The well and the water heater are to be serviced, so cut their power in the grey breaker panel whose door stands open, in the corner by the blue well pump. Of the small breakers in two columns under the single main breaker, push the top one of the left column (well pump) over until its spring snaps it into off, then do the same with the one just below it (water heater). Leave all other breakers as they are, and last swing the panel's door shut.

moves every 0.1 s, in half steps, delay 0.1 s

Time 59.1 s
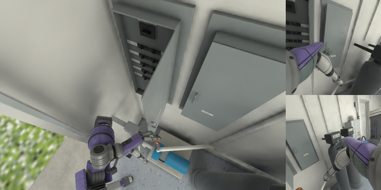C564 R502675142515557581595470504096t515488623i521606624m504606625r487607622e452722073 L495675268572566477449527418096t515512623i521394624m504394625r487393622e426706305

hold
Lt507496501i500497499m500499500
Lt537474501i501491496m500491499r500496499
Lt558443487i503475486m500478495r498487495
Lt551418467i505470479m500461483r496472485
Lt511411453i505470475m500464479r496469480
Lt486437463i503484485
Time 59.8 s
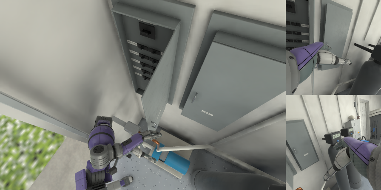C564 R502675142515557581595470504096t515488623i521606624m504606625r487607622e452722073 L495675268572566477449527418066t580446604i525369610m504362616r485373613e426706305

Li501495495m501491491r499491492
Lt487490496i501498498m501499499
Lt495503506i501507507m500530520r500513510
Lt491511513i502518514m500585516r503561520
Lt484517516i502525518m501607475r506598492
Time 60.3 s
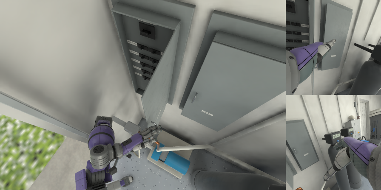C564 R502675142515557581595470504096t515488623i521606624m504606625r487607622e452722073 L495675268572566477449527418022t558401580i527363604m504365617r483366607e426706305

Lt476518512i502517511m501578444r506587450
Li501511506r504544439
Li500507503
Lt498502500m500500493
Lt500502500i500504501m500499495
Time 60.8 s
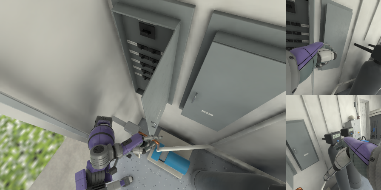C564 R502675142515557581595470504096t515488623i521606624m504606625r487607622e452722073 L495675268572566477449527418000t533420595i529388621m505461569r490463560e426706305

L510488497501502496500m500499496
L525470492502506487500
L543450489506510477500
L554436485508512470500
L560426485508514466500
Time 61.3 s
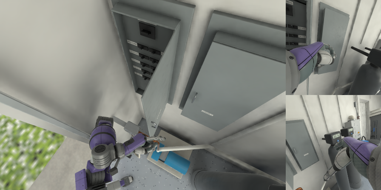C564 R502675142515557581595470504096t515488623i521606624m504606625r487607622e452722073 L502667266578558475449535422000t533422595i529391621m505460564r490463559e430705304

L560424485508516466500e545504484
L560424485508516464500
L557428487508516464500
L549428489508516464500
L539434492508516464500
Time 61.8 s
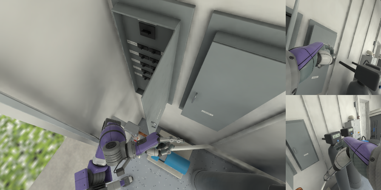C564 R502675142515557581595470504096t515488623i521606624m504606625r487607622e452722073 L518647262587535467452556433000t533422595i529391621m505460564r490463559e441705299

L531440492508518464500
L524446495508518464500e517516501
L513456494507518462500e513522507
L500464494505518463500e509526510
L487476493503516463500
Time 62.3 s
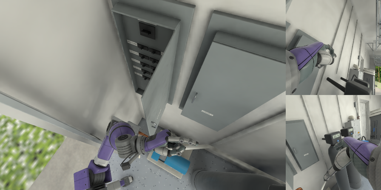C564 R502675142515557581595470504096t515488623i521606624m504606625r487607622e452722073 L524632259588510454463574445000t533422595i529391621m505460564r490463559e445710299

L477484494503514463500
L463496497499512463500
L448506500494510462500
L432516504491506463500
L423520514487500464500
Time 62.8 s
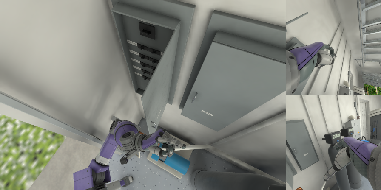C564 R502675142515557581595470504096t515488623i521606624m504606625r487607622e452722073 L514629258581481445484583447000t533422595i529391621m505460564r490463559e447724305

L417522524483496465500
L416522532480494469500
L420520539478492471500e502564506
L422518547475492474500
L428518558474490477500
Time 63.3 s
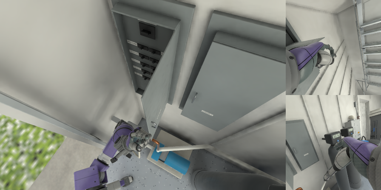C564 R502675142515557581595470504096t515488623i521606624m504606625r487607622e452722073 L492633266574450455511575434000t533422595i529391621m505460564r490463559e447742307

L433518569472488477500
L451518578471486482500e501544496
L470518587469484489500e499534496
L488512598467482494500e505524494
L511504601466482500500e514508491
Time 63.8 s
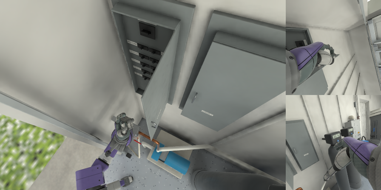C564 R502675142515557581595469504096t515488623i521606624m504606625r487607622e452722073 L478637287569430480530553421000t533422595i529391621m505460564r490463559e447753306

L522498606465482502500e518494490
L526496603466482504500e520482490
L524496606464482507500e517476493
L522498604465484509500
L518502605463488509500
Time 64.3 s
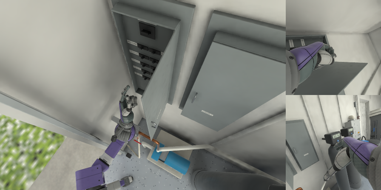C564 R502675142515557581595470504096t515488623i521606624m504606625r487607622e452722073 L484637317572432513542528414000t533422595i529391621m505460564r490463559e451749304

L513506603463490509500e509466495
L509512604463490509500e502468499
L505516605463490509500e500464500
L503518604463490509500e503460497
L501518598464492507500e499458498
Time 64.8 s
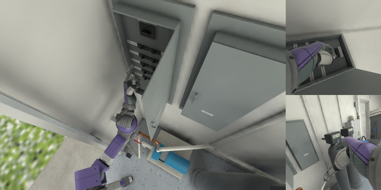C564 R502675142515557581595470504096t515488623i521606624m504606625r487607622e452722073 L487640346574447540549503413000t533422595i529391621m505460564r490463559e453740304

L500518582471494507500e499460498
L500512561476496505500e499470496
L499508536487498504500
L500504515494498502500
hold
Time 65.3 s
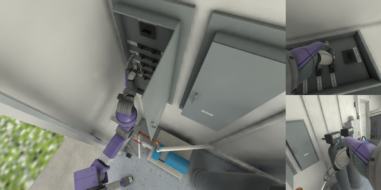C564 R502675142515557581595470504096t515488623i521606624m504606625r487607622e452722073 L487644363575460553553488416000t533422595i529391621m505460564r490463559e452734303

hold
L503498501
L513496521
L523496541
L527498548
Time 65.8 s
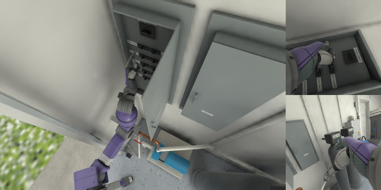C564 R502675142515557581595470504096t515488623i521606624m504606625r487607622e452722073 L488643366575460553553488416000t533422595i529391621m505460564r490463559e452731303

L527500546
L519504536
L512510526
L507518515
L502524508
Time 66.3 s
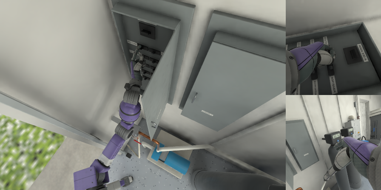C564 R502675142515557581595470504096t515488623i521606624m504606625r487607622e452722073 L494644375575460553553488416000t533422595i529391621m505460564r490463559e452729302

L501528502
L501530502i498498500
L503522503i497498500
L501508504
Li498499499
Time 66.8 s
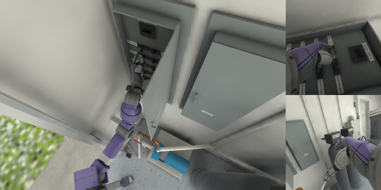C564 R502675142515557581595470504096t515488623i521606624m504606625r487607622e452722073 L494650376574460553553488416000t533422595i530390622m505460564r490463559e452734303

Li498498499
L500502500i497499499
L494502487
L486504475
L485516471i498499500
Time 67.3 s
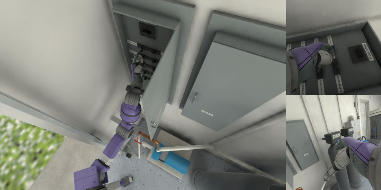C564 R502675142515557581595470504096t515488623i521606624m504606625r487607622e452722073 L493650374575460553553488416000t533422595i528390621m505460564r490463559e452736304

L488528476e488540510
L496540493i501500500
L503544510
L513536521
L517526526
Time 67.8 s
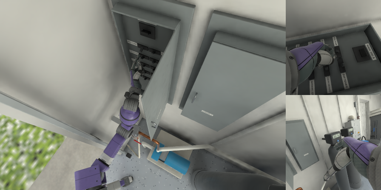C564 R502675142515557581595470504096t515488623i521606624m504606625r487607622e452722073 L492659372575460553553488416000t533422595i528390621m505460564r490463559e450746306

L513518523
L509516516
L502520508
L501524502
L500528500
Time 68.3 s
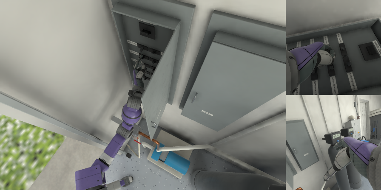C564 R502675142515557581595470504096t515488623i521606624m504606625r487607622e452722073 L494664376575460553553488416000t533422595i529390621m505460564r490463559e449749306

L501530502i499500500
L501520504
hold
Li498499500
hold
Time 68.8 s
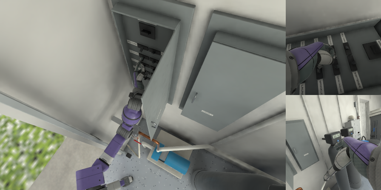C564 R502675142515557581595470504096t515488623i521606624m504606625r487607622e452722073 L494669376575460553553488416000t533422595i530391621m505460564r490463559e448753306

L499502498i497499500
L491502478500500500500e491508505
L479498452503500501500i497498500
L472490429509496503500i498499500
L471482415517490507500i501500500
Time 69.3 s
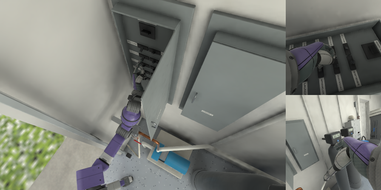C564 R502675142515557581595470504096t515488623i521606624m504606625r487607622e452722073 L491668369575460553554490416000t533422595i527389621m505460564r490463559e446756307

L475476405523488512500e489516504
L479470406525486513500e489506505
L481468405525484513500e495496504
L482466407523484514500e501488502
L484466409521484514500e510480497
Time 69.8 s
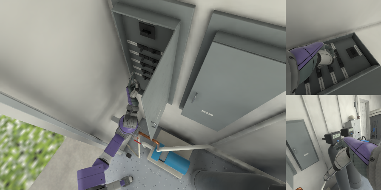C564 R502675142515557581595470504096t515488623i521606624m504606625r487607622e452722073 L485662344572457554564512424000t533422595i529390621m505460564r490463559e445757307

L484464409519482515500e515472495
L486462408515480514500e523462493
L491460409512480513500e533454486
L492458408510478514500e540448479
L496458407508476512500e546442471
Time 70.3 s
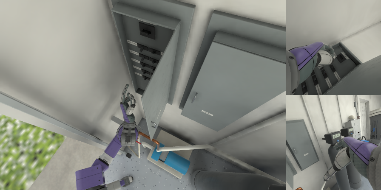C564 R502675142515557581595470504096t515488623i521606624m504606625r487607622e452722073 L481652320568458560573531439000t533422595i529390621m505460564r490463559e452747304

L501458408504476513500e551438461
L508456410502474512500e550432453
L520456410497472511500e554428439
L535458410495470510500e555426427
L555466420494472506500e551440421
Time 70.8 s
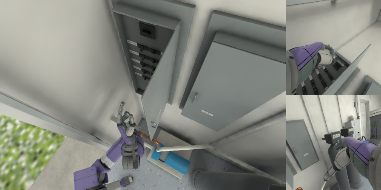C564 R502675142515557581595470504096t515488623i521606624m504606625r487607622e452722073 L483640296555465575582541459000t533422595i529390621m505460564r490463559e466728289

L574474433492476502500e554458410
L592486453493480498500e553478406
Re500500500 L602496472496482495500e537480417
L600500511498480494500e516474445
L585498545498480492500e502462460
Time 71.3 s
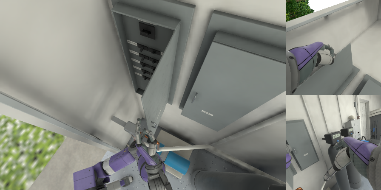C564 R503675142515557581595470504096t515488623i521606624m504606625r487607622e452722073 L505636283537469588589538475000t533422595i529390621m505460564r490463559e477719268

L554498559496484495500
L529498552497490497500
L512500532
hold
L499500504500500500500
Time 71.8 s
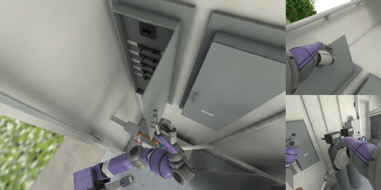C564 R502675142515557581595470504096t515488623i521606624m504606625r487607622e452722073 L514636294526470592593534485000t533422595i529390621m505460564r490463559e476714263

hold
L500500500
L497500503
L483498520501494496500
L464498540500488492500
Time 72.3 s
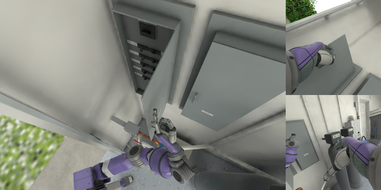C564 R502675142515557581595470504096t515488623i521606624m504606625r487607622e452722073 L514635295525470592593534485000t533422595i529390621m505460564r490463559e476714265

L438498551500488492500
L419498555500490494500
L412498561500494494500
L414498567
L419498571499500496500
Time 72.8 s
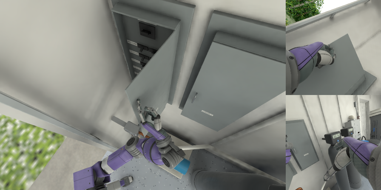C564 R502675142515557581595470504096t515488623i521606624m504606625r487607622e452722073 L495635309516468594596528493000t533422595i529390622m505460564r490463559e469719281

L425498576499502496500e455518564
L433500580499506498500e456516560
L438500584498508501500e454518554
L448500587498510501500e456514547
L455502591496512501500e460514540
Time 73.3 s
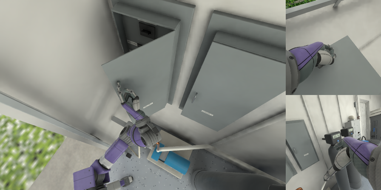C564 R502675142515557581595470504096t515488623i521606624m504606625r487607622e452722073 L477635330520470593596527488000t533422595i529390621m505460564r490463559e457724297

L461498592496516501500e457512536
L471500595497516503500
L479500594497516503500
L489504593497518503500
L496502583497516503500
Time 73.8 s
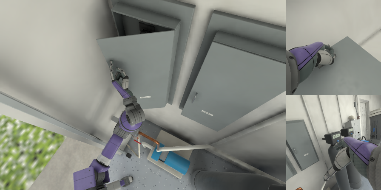C564 R502675142515557581595470504096t515488623i521606624m504606625r487607622e452722073 L469635355534473590592528474000t533422595i529390621m505460564r490463559e448725304

L502500573497514503500
L504500561497512503500
L507500550499512503500
L509500541498510501500e488490502
L509500535498508501500e490486501
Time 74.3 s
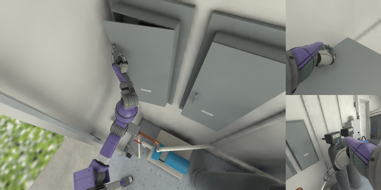C564 R502675142515557581595470504096t515488623i521606624m504606625r487607622e452722073 L470635373545476586588529462000t533422595i529390621m505460564r490463559e445723305

L509500529499506503500
L510502524499506503500
L508500519
L505500515500504500500
L506500513
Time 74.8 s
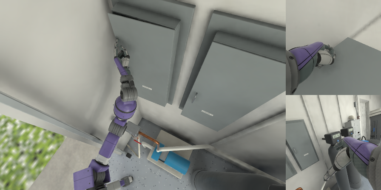C564 R502675142515557581595470504096t515488623i521606624m504606625r487607622e452722073 L473635380550478584585530457000t533422595i529390621m505460564r490463559e444720305

L504500513500502500500
L506500513498502501500
L504500511498502501500
L502500506500502500500
L501500502
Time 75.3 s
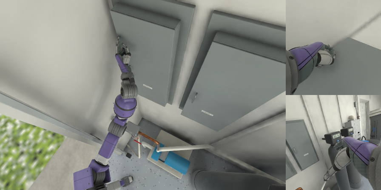C564 R502675142515557581595470504096t515488623i521606624m504606625r487607622e452722073 L474635383552479583584530455000t533422595i529390621m505460564r490463559e444718304

hold
hold
L493500483500496500500
L482500464501492497500
L473498446503486495500
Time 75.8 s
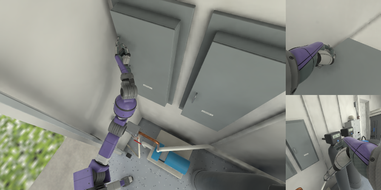C564 R502675142515557581595470504096t515488623i521606624m504606625r487607622e452722073 L472635379549478584586529457000t533422595i529390621m505460564r490463559e444720305

L467498435503484495500
L467498433503484495500
L471498440503484495500
L477498453503486495500e499506503
L483498465501490496500
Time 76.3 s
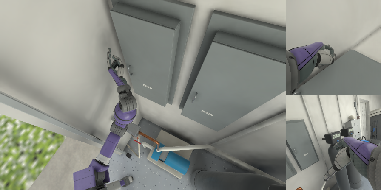C564 R502675142515557581595470504096t515488623i521606624m504606625r487607622e452722073 L464634364536473589592526470000t533422595i529390621m505460564r490463559e445725306

L489500485
L498500494
hold
hold
hold
